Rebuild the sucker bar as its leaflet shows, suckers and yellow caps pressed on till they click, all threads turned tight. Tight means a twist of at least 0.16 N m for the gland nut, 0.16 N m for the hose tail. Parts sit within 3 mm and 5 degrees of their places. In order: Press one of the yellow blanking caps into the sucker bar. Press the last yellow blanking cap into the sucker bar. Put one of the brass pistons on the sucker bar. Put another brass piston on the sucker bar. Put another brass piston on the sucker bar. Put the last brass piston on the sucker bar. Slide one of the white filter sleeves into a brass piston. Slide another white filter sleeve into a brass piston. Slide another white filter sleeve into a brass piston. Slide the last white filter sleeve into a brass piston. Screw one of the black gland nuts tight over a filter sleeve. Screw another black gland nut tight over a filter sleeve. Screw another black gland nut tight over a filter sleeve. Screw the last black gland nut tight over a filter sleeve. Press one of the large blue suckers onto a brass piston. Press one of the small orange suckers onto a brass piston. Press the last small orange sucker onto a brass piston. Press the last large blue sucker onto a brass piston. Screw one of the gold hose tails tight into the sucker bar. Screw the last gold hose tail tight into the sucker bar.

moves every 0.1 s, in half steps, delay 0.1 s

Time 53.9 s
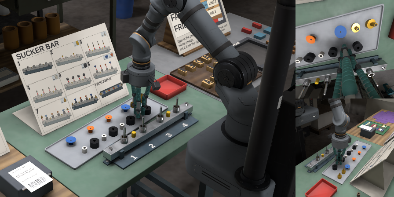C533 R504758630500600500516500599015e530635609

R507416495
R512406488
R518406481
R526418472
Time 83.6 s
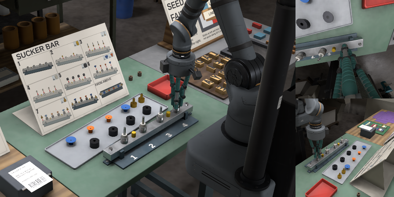C533 R538744628500600500516500599016e557620605

hold
hold
hold
R500484500
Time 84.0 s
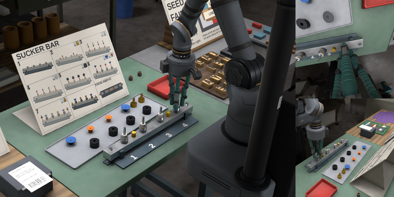C533 R538744628500600500516500599027e557620605

R500466500500498500500
R500450500500488500500
R496444501500476500518
R478454510500468500500
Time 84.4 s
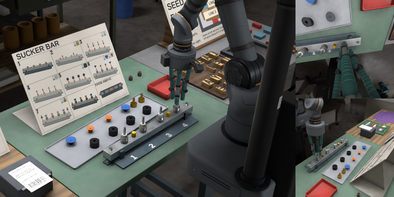C533 R538736628500600500510500599027e560616601

R458470517498466500500
R447486523498466498500
R443498524500464500500
R443506524500464500500
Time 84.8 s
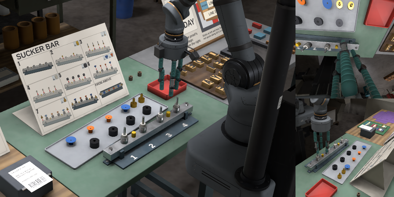C533 R529730632500600500485500599045e558616599

R445510522500466500500
R447522522500466500500
R452534519502464502500
R462544515502464502500
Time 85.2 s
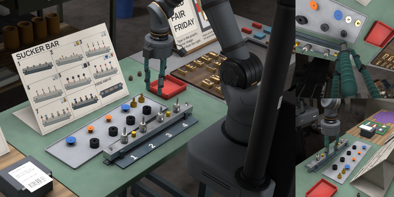C533 R518734637501600499459501591045e549621604

R471550511502466502500
R480560508502474502500
R487562506502482500500
R493554503502490500500
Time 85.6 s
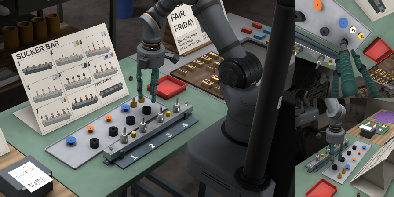C533 R512746639500600500440501580045e541629610

R498540502
R502522500500500502500
hold
hold
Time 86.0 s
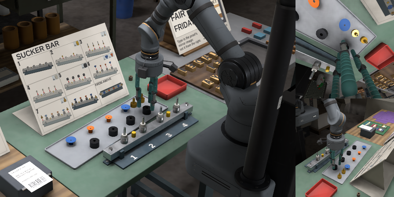C533 R511753640500600500438500578045e538634613

R500500500
hold
hold
R500512498
R498524498
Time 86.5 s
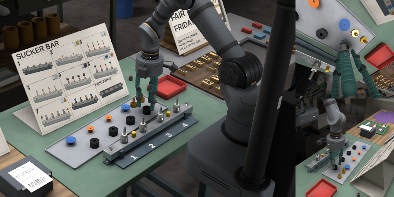C533 R511753640500600500438500578045e538634613

R498526498
R500520500
R502512500
hold
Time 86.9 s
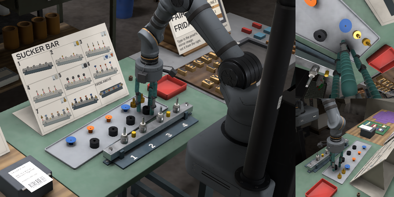C533 R511758639500600500438500578045e536637614

hold
R500500500500500500477
hold
hold
hold
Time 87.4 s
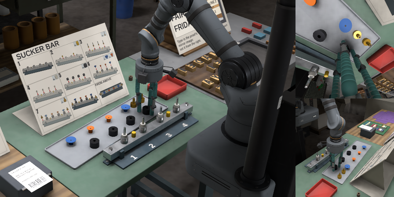C533 R511758639500600500438500578043e536637615

hold
hold
hold
hold
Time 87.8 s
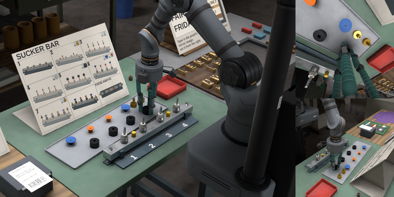C533 R511758639500600500438500578032e536637615

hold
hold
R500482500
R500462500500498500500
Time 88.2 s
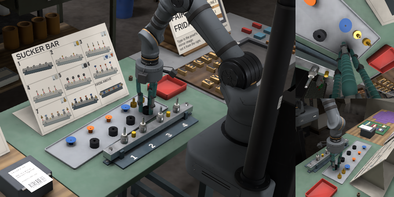C533 R511758639500600500438500578032e536637615

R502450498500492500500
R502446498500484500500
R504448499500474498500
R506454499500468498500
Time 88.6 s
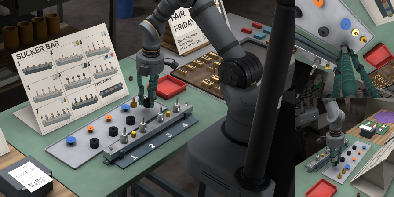C533 R512750639500600500434500576031e540631611

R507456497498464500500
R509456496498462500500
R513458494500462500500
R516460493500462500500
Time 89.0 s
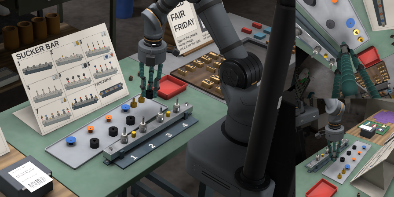C533 R513739639500600500416500554033e544625607

R518460491500462500500
R524464490498464498500
R529468489498464498500
R531472488500462500500
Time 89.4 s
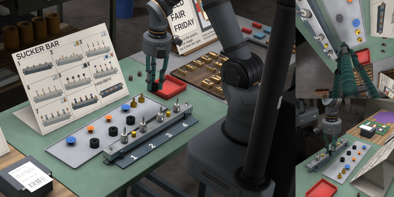C533 R517730637500600500404500529032e550621603

R538480485500462500500
R540486483498462500500
R542494483498464500500
R542500483498464500500
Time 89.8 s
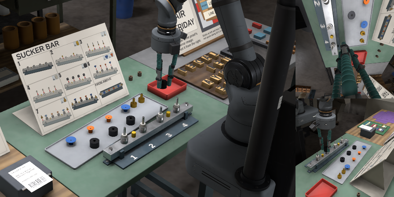C533 R525725633500600501400500500031e558616599

R544502482500468500500
R544506482500474498500
R538512485498486498500
R529518489
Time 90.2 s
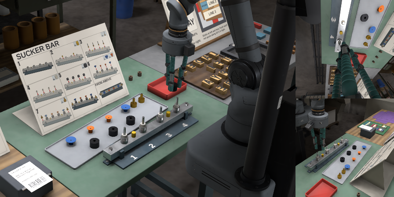C533 R533726630500600501402500478031e565614596

R515518495
R507514497
R500510500
R498508500
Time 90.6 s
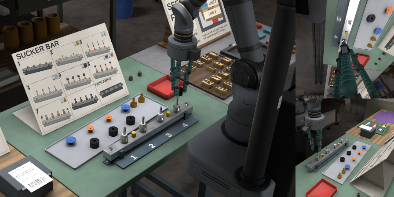C533 R538729628501600500403500475031e566614596

R500506500
R500502500
hold
hold
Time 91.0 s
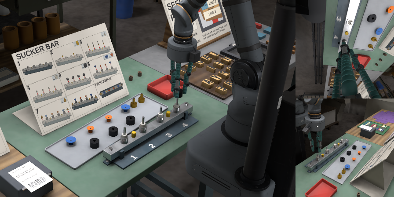C533 R538731628501600500403500475031e565615597

R500500500
hold
R500502500
R500516500
R500532500
R500536500
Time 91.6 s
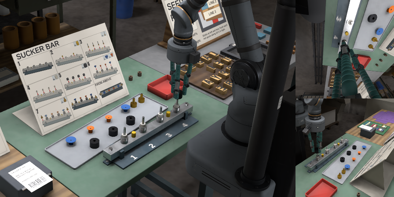C533 R538732628501600500403501475031e565615598

R500532502502500502500
R500530500
R500528500
R500522500
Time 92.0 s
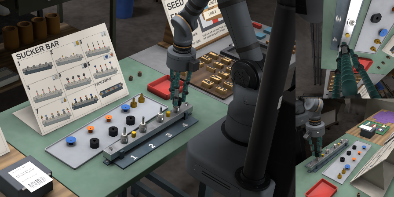C533 R538740628500600500403500475031e562618602

R500516500
R500508500
hold
hold
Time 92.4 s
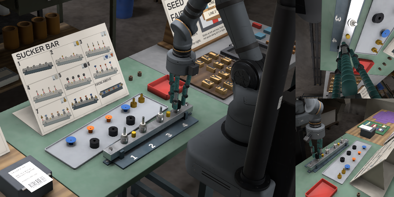C533 R538743628500600501403500475032e560620603

R500502500498530500500
R500502500498564500500e502504502
R502502500500588500500
R502502500500602500500
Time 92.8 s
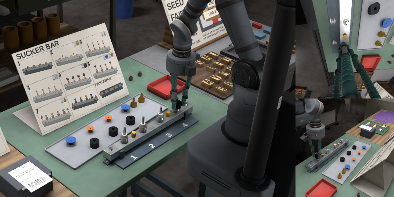C533 R538743628500600501400500505031e560620603

R502502500498608500500
R502502500500608500500
R502502500500608500500
R502502500500608500500
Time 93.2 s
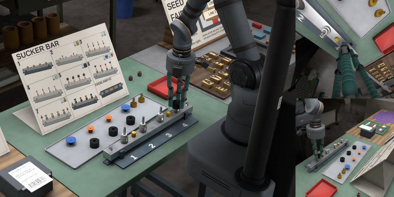C533 R538743628500600501427500568031e559620603

R502502500500608500500
R502502500500610500500
R502502500500610500500
R502502500500608500500
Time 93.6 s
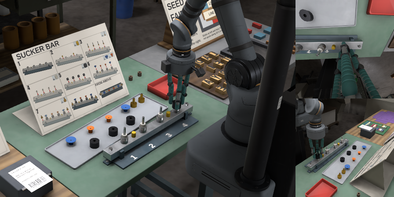C533 R538743628500600500508500600031e558619604

R502502500500608500500
R502502500500610500500
R500500500500608500500
R500500500500608500500
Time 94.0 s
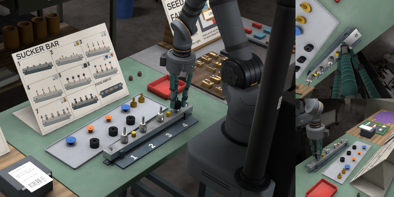C533 R538743628500600500578500563031e556618604

R500500500500608500500
R500500500500608498500
R500500500500608498500e496500499
R500500500500608498500
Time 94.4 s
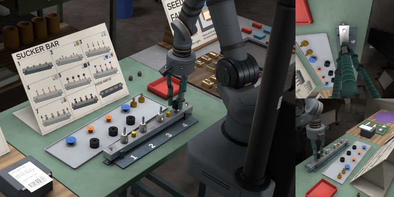C533 R538743628500600500599500488031e554618604

R500500500500608498500
R500500500500608498500
R500500500500608498500
R500500500500606498500
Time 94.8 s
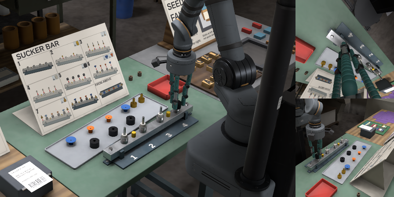C533 R538743628500600500560500420031e553618604

R500500500500606498500
R500500500500608498500
R500500500500608498500
R500500500500604498500
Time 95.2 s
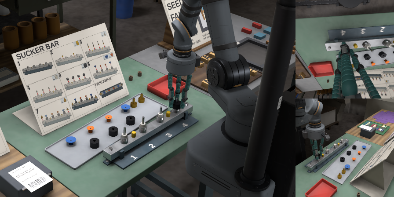C533 R538743628499600500484500401031e551617603

R500500500498584498500
R500500500498558498510
R500500500498530498500
hold
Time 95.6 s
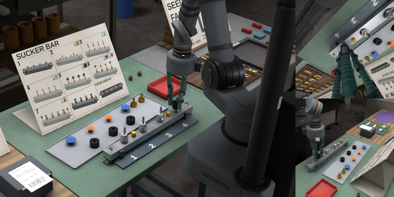C533 R538743628500600501434500425031e549617603

hold
hold
hold
hold
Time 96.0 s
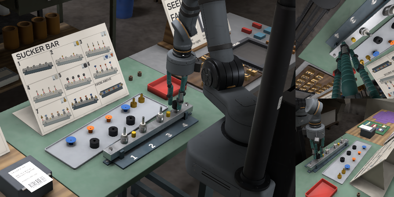C533 R538743628500600500433500425035e549617603

R500500500500500500500
R500500500500494500500
R500500498500468500500
R500500500500438500500
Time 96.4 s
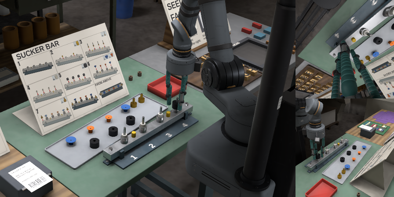C533 R538743628500600500435500424042e549617603

R502500500500412500500
R502500500500396500500
R500500500498390500500
R500500500498390500500
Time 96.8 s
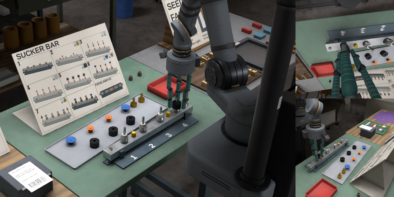C533 R538743628500600500500500400042e550617603

R500500500500390502500
R500500500500392502500e520502504
R500500500498392500500
R502500500498390500500
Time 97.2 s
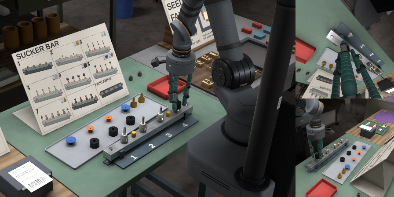C533 R538743628501600501573500432042e553617604

R500500500498390502500
R498500500500390502500
R500500500500390502500
R500500500500390500500
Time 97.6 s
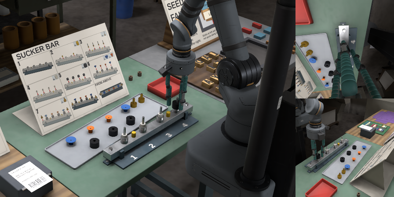C533 R538743628500600500600500507042e555618604

R500500500498390500500
R500500500498390500500
R500500500500390502500
R500500500500390502500
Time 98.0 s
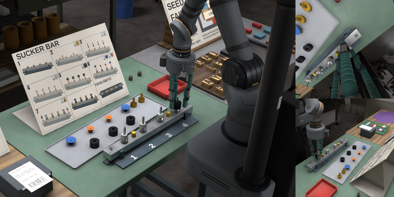C533 R538743628500600500562500579042e556619604

R500500500500390500500
R500500500500390500500
R500500500498390500500
R500500500498390500500
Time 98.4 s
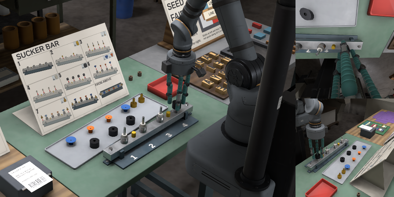C533 R538743628500600500485500599042e558619604

R500500500500390500500
R500500500500388500500
R500500500500390500500
R500500500500390500500
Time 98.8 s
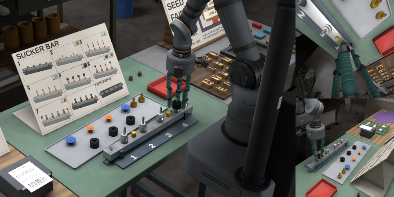C533 R538743628500600500417500555042e559620604

R500500500500390500500
R500500500500394500500
R500500500500416500500
R500500500500442500500
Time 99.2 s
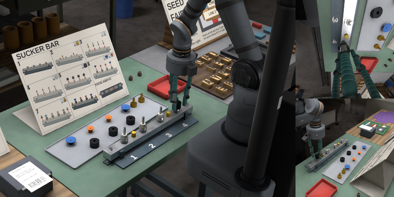C533 R538743628500600500402500480042e560620603

R500500500500470500500
R500500500500490500500
hold
R500500500500500500481
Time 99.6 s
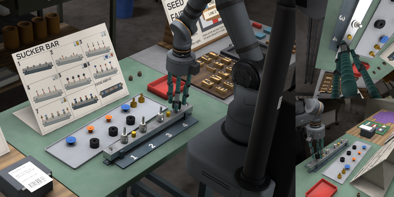C533 R538743628500600500408500461042e560620603

hold
hold
hold
hold
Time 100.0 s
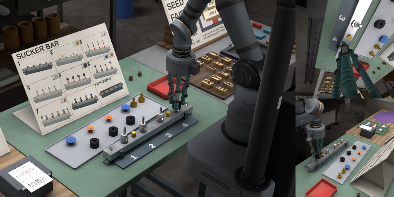C533 R538743628500600500408500461033e560620603

hold
hold
hold
hold
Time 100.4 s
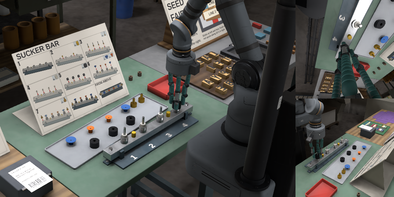C533 R538743628500600500408500461032e560620603

hold
R500500500500532500500
R500500500500568500500
R500500500500592500500
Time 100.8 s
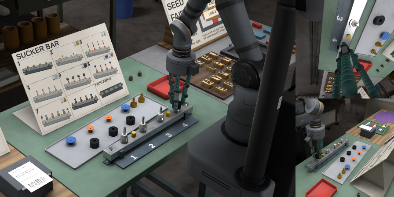C533 R538743628500600500403500476032e560620603

R500500500500602500500
R500500500500608500500
R500500500500610500500e502500500
R500500500500610500500
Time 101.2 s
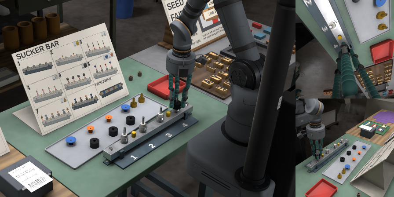C533 R538743628500600500409500541032e559620604

R500500500500610500500
R500500500500612500500
R500500500502612500500
R500500500500610500500
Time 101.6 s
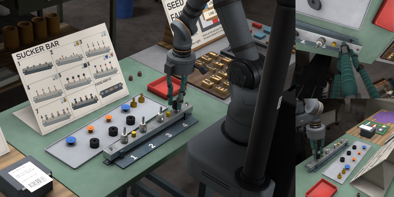C533 R538743628500600500479500598032e559620604

R500500500500610498500
R500500500500610498500
R500500500500610498500
R500500500500610498500
